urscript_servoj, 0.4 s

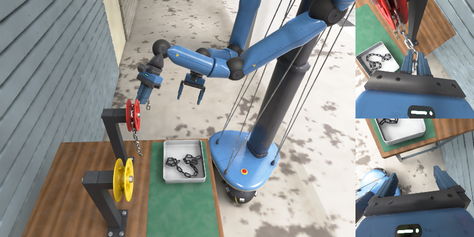R joints -26 5 110 3 -89 141, 494 3 180, 37 25 -89, 86 -44 24, 94. L joints -21 43 70 -28 -86 -136, 743 74 309, 54 29 -79, 47 -88 0, 16. Torso joints 777. Camera 842 795 930, -24 -65 -72, -94 34 0
servoj([-0.4614, 0.0802, 1.9269, 0.0529, -1.5469, 2.4696]) # right
rq_move(0) # right
servoj([-0.3621, 0.7457, 1.2252, -0.4803, -1.5093, -2.3712]) # left
rq_move(211) # left
set_torso([0.777])

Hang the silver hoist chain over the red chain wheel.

servoj([-0.4611, 0.0788, 1.9291, 0.0531, -1.5470, 2.4694]) # right
servoj([-0.2656, 0.7048, 1.1732, -0.4321, -1.3734, -2.4254]) # left
rq_move(255) # left
